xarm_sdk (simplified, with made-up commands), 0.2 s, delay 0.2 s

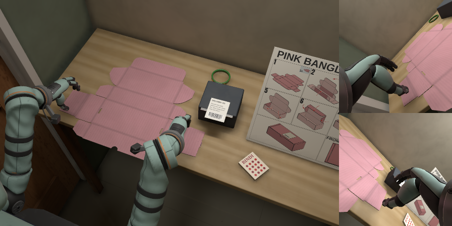R 513 -176 898, 26 0 -97, 97 0 26, 56, tips 13 5 105, 18 73 105, 3 74 105. L 511 182 898, 26 0 -97, -97 0 -26, 56, tips 13 -5 105, 18 -74 106, 4 -74 105. Base. Camera 70 -379 1743, 49 26 -83, 40 -92 -5
right.set_servo_cartesian([512.9, -175.8, 898.4, 165.1, 0.0, 90.3])
right.set_gripper_position(586)
right.move_thumb(12.8, 5.4, 104.7)
right.move_index(17.8, 73.5, 105.4)
right.move_middle(3.5, 73.6, 105.3)
left.set_servo_cartesian([511.3, 182.2, 898.0, -165.2, -0.2, -90.0])
left.set_gripper_position(587)
left.move_thumb(12.8, -5.3, 104.6)
left.move_index(17.7, -73.6, 105.7)
left.move_middle(3.5, -73.6, 105.3)
base.move(0.0, 0.0, 0.0)

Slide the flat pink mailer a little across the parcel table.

right.set_servo_cartesian([589.9, -153.2, 862.9, 165.0, 0.0, 91.0])
right.set_gripper_position(270)
right.move_thumb(12.8, 20.4, 104.7)
right.move_index(17.7, 56.4, 105.5)
right.move_middle(3.5, 56.7, 105.4)
left.set_servo_cartesian([589.3, 207.4, 863.1, -165.0, 0.0, -89.0])
left.set_gripper_position(276)
left.move_thumb(12.9, -20.8, 104.7)
left.move_index(17.7, -57.7, 105.7)
left.move_middle(3.6, -56.6, 105.4)
base.move(0.1, 0.1, 0.0)
